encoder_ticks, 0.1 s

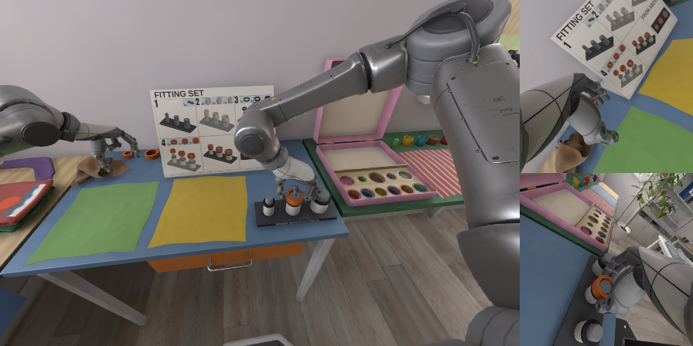R joints 107 44 -106 106 -76 99 -5, 481 -158 839, 0 -1 -100, -17 -99 0, 50, tips 13 17 134, 25 84 135, 7 84 135, -11 44 70. L joints 59 81 -51 113 83 -57 19, 652 342 883, 0 0 -100, -87 50 0, 67, tips 12 -10 134, 26 -93 136, 7 -93 135, -11 -44 71. Torso joints 544. Base. Head -8 42. Camera 138 -10 1249, 73 -10 -67, -14 -99 0
3269,2548,845,3255,1180,3173,1991,50,13,17,134,25,84,135,7,84,135,-11,44,70,2717,2967,1466,3335,2987,1403,2261,67,12,-10,134,26,-93,136,7,-93,135,-11,-44,71,544,0,0,2048,1957,2525

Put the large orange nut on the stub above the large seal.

3276,2553,848,3257,1186,3179,1987,51,13,17,134,25,84,135,8,84,135,-11,44,71,2716,2967,1466,3335,2987,1403,2262,67,11,-9,134,26,-93,136,7,-93,135,-11,-44,70,544,0,0,2048,1959,2524
